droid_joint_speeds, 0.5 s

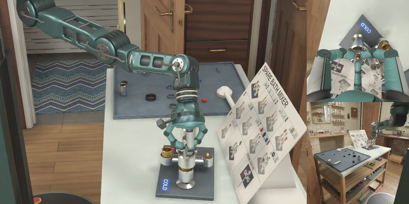R joints 37 74 24 -30 -71 -130, 564 -436 138, 0 0 -100, -9 100 0, 18, tips 0 -17 135, 15 9 136, -16 9 136. Torso joints 606. Base. Camera 468 -1632 956, 0 88 -48, 100 -1 -1

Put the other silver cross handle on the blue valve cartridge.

[0.02, -0.02, 0.25, 0.08, -0.21, -0.03, 0.82, 0.000, -0.010, 0.002, 0.009, 0.005, 0.000, -0.008, 0.004, 0.000, 0.001, 0.000, 0.000, 0.000]
